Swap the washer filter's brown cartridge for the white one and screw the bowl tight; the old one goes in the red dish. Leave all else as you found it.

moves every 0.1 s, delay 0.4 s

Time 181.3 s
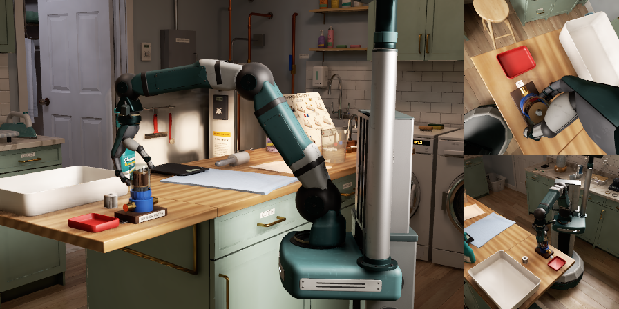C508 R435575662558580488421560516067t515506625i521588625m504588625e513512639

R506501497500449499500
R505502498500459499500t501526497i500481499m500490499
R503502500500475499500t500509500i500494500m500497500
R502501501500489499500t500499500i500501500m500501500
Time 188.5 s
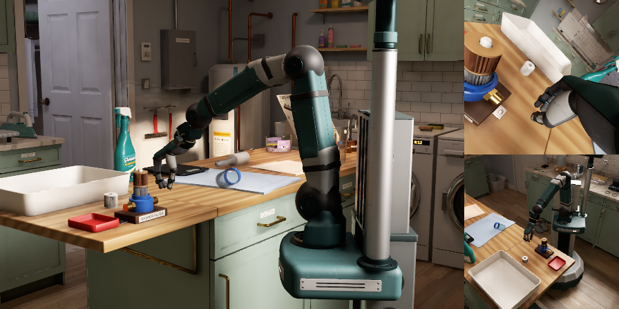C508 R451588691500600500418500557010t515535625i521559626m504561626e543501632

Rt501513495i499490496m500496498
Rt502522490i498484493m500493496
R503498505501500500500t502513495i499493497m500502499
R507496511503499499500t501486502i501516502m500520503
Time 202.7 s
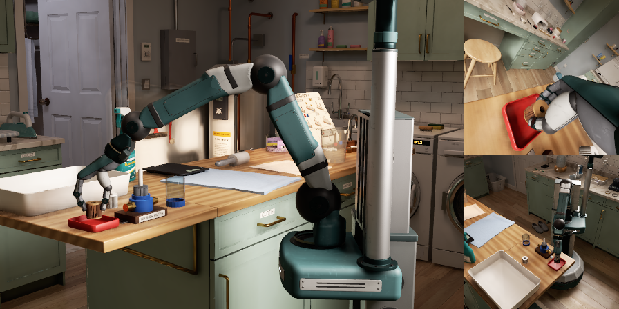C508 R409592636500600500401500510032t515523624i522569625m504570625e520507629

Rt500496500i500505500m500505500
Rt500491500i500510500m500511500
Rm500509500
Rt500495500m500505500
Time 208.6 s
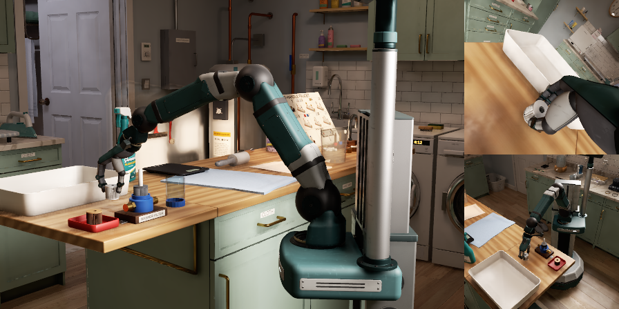C508 R411589692500600500410500545031t515522624i522568625m504569625e514513645

R526465470500496499500
R525465470500496499500t504533489
R526466469499496500500m501488496
R525469469499496500500
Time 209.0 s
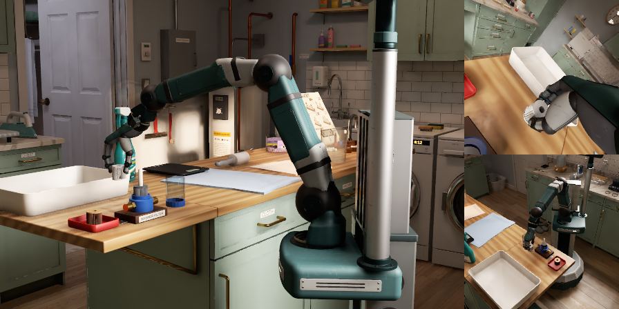C508 R419573683499600500409499541031t515522624i522568625m504569625e524507639

R524484471499496499500
R520501475499497499500
R511513484499498499500
R504516493
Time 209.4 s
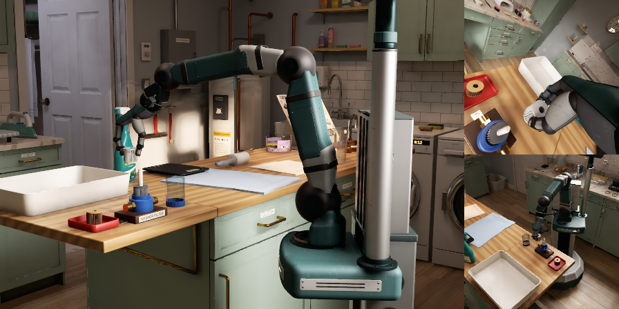C508 R430559670499600501407499537031t515522624i521568625m504568625e538502631

R500511498
R500504500500500500500
hold
R500500500
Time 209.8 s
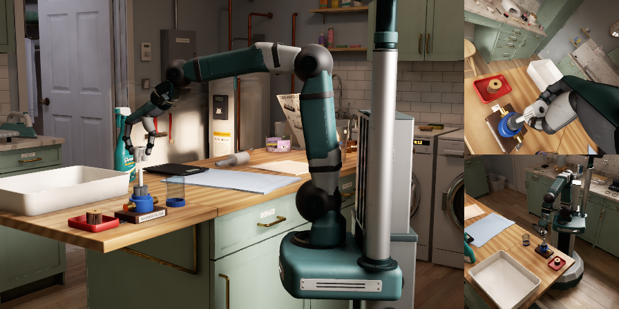C508 R436560662500600500406500533031t515522624i521568625m504568625e548501627

R500501500
R500505500
R500510500
R499514500
R499516500
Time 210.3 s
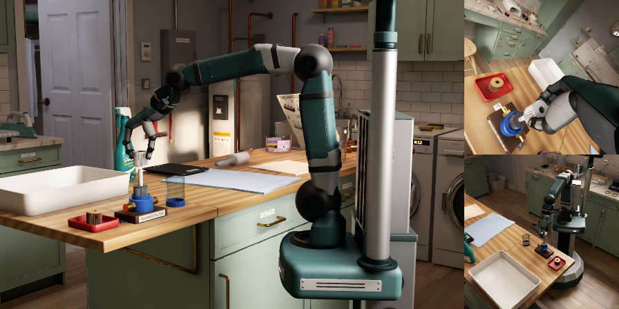C508 R436562662500600500406500533031t515522624i521568625m504568625e548501627

R500520500
R500522500
R500520500
R500514500t502526493i499483495m501491497
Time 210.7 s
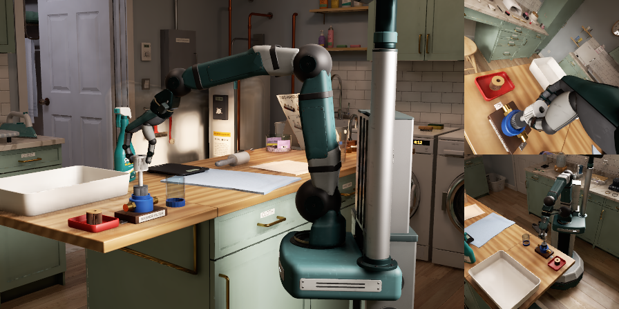C508 R436566662500600500406500533031t515522624i521568625m504568625e547501627

R501507500t501509498i500494499m500497499
Rt500499500i500501500m500501500
Rt500497500i500503500m500503500
Rt500495500i500505500m500505500
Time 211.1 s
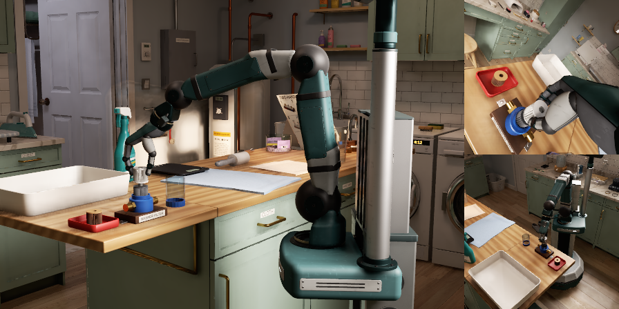C508 R436574662500600500406500533031t515522624i521568625m504568625e546501628

Rt500489500i500513500m500513500
Rt500492500i499512500
Rt500495500i499507500m500507500
Ri500501500
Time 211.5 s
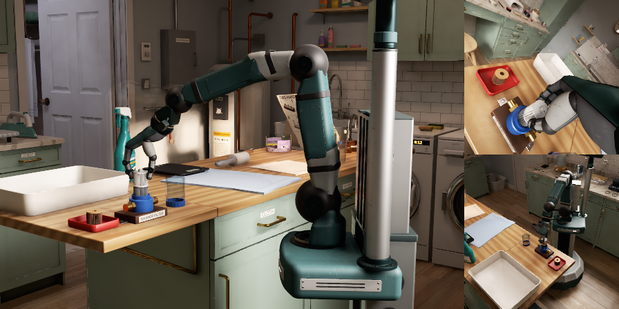C508 R436576662500600500406500533035t515520624i522571626m504570626e546501628

Rt500501500m500499500
hold
hold
R500492500t500488500i500512500m500512500
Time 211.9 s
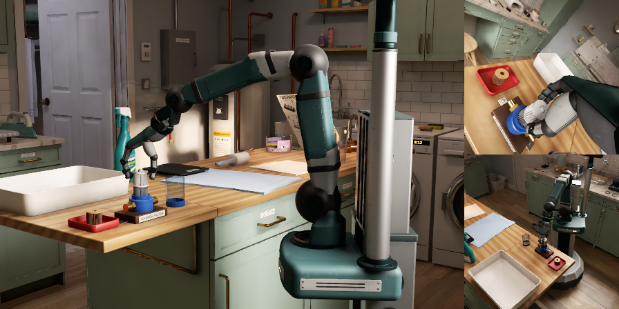C508 R436576662500600500406500533056t515511624i521582626m504582626e546501628

R500482500t500487500
R501472502
R504468507500502500500
R511476522500506500500
R519489536500509500500
R523502545500511500500
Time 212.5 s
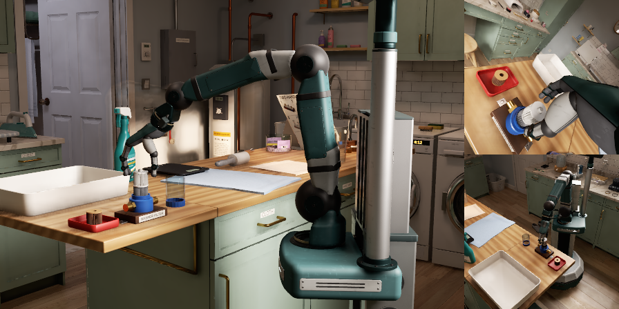C508 R436572662500600500406500533071t515504625i521591626m504590626e546501627

R525509548500512500500
R526514549500513500500
R527515549500513500500
R525518545501511500500
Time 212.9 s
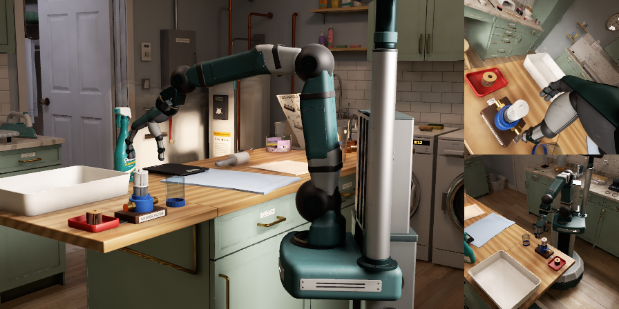C508 R441563669500600500408500540079t515499624i521594626m504594626e549501627

R521521538501509500500
R514522526501506500500
R508519514
R504512505
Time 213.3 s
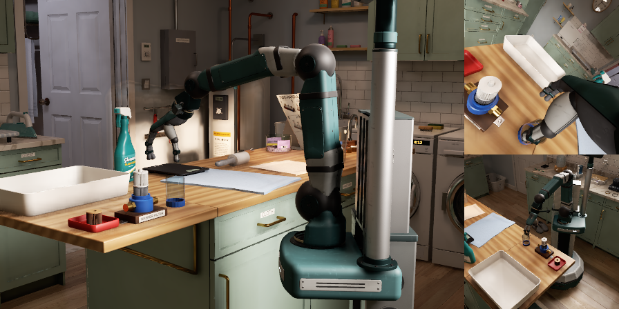C508 R451568688500600499417500556079t515499624i521594626m504594626e550501627

R502504502
hold
hold
R500506501t500501500i500501500
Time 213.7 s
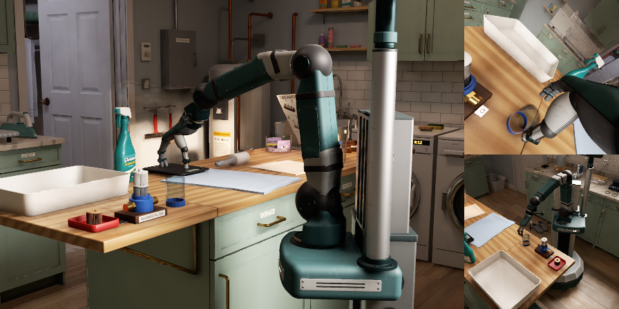C508 R456576698500600500422500563079t515499624i521594626m504594626e548501629

R500513501t500506501i500498500m500499500
R500520501t500502500m500498500
R500522501t500507500i500497500
R500520500499501500500t500498500i500501500m501500500
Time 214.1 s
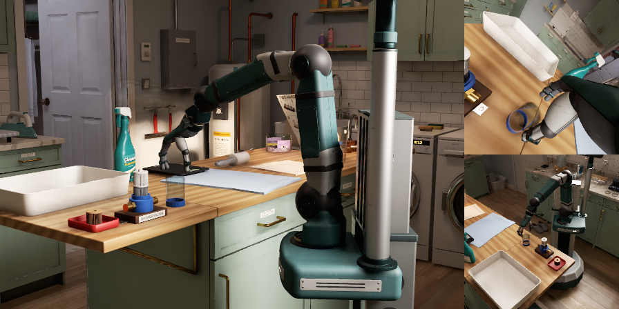C508 R457577699500600501422499563079t515499624i521594626m504594626e548501630

R500515500t500505500i500496500m500498499
R500509500500500500500t500497500i500500499m500500499
hold
Ri500502500
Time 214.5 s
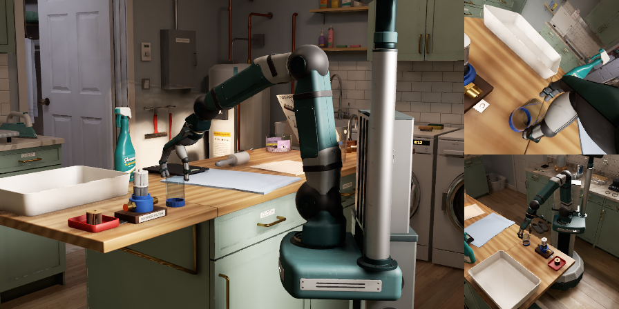C508 R457584699500600501422500563074t515503625i521592626m504592626e546501631

hold
Rt500503500i500493501m500495501
Ri500495500
Rm500495501
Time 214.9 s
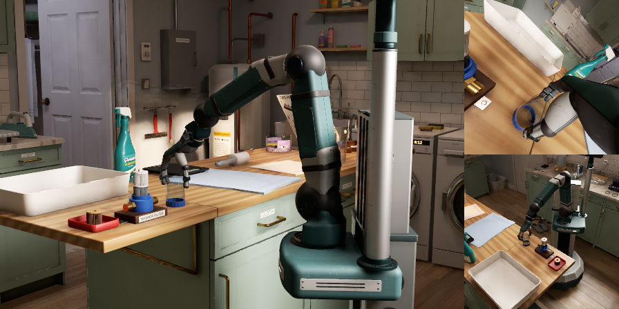C508 R457588699500600500423500563073t515503625i521591625m504592625e544501632

Rt500503500i500497500m500495500
Rt500503500i500495500m500495500
Rt500503500m500495500
Rt500503500i500496500m500495500
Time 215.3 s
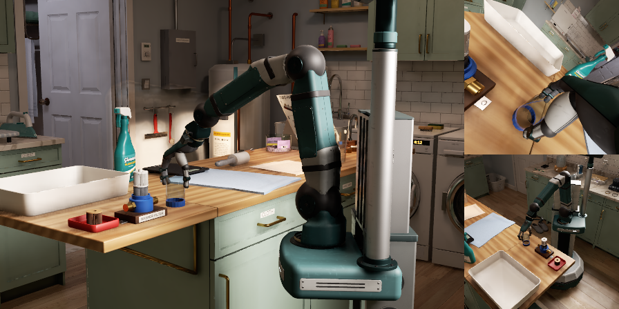C508 R457588699500600500423500563068t515504625i521587626m504588626e544501632

Rt500504500i500495500m500494500
Ri500495500m500494500
Rt500504500i500495500m500494500
Rt500501500i500499500m500499500
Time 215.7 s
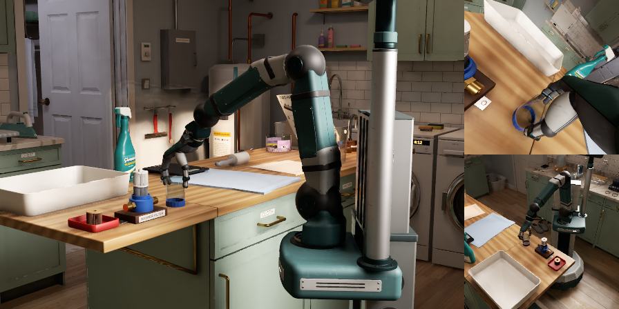C508 R457588699500600500423500563060t515507625i521582626m504582626e544501632

Rt501513499i499492499m500496499
Rt502527496i499484497m500492497
Rt502536492i499478495m500488496
R500498500
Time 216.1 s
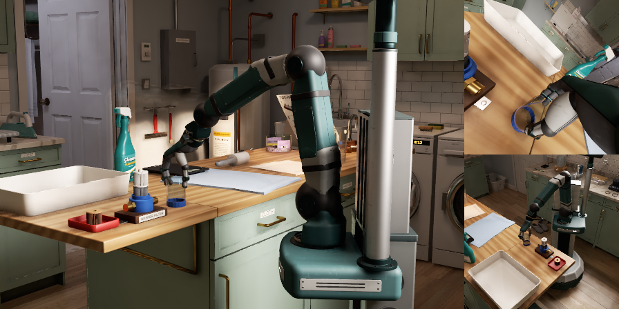C508 R457588699500600500423500563053t515509625i521578626m504577626e544501632

R500491500t502536491i499476494m501486496
R500482500
R498470496500499500500
R495461491500498500500
R491458483500495500500
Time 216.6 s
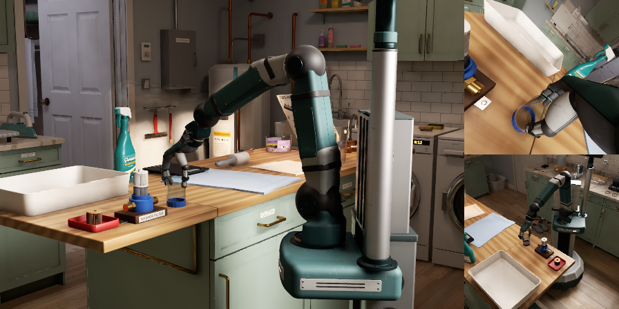C508 R457588699500600500423500563050t515512624i521577625m503576625e545501632

R487460475500493500500
R483462468500492500500
R481465463499491500500
R479466461500490500500
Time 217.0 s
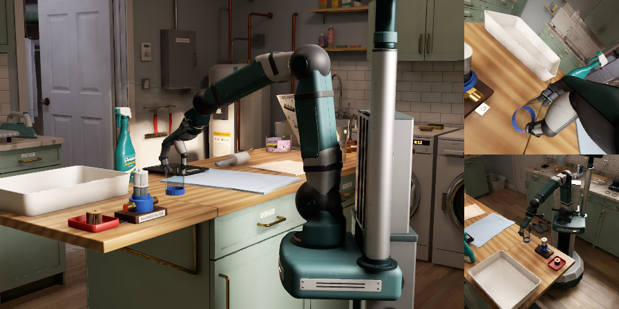C508 R456577698500600500422500562049t515512624i521577625m503576625e548501630

R478467460500489500500
R478467460500489500500
R478471460499490500500
R480486463499491500500
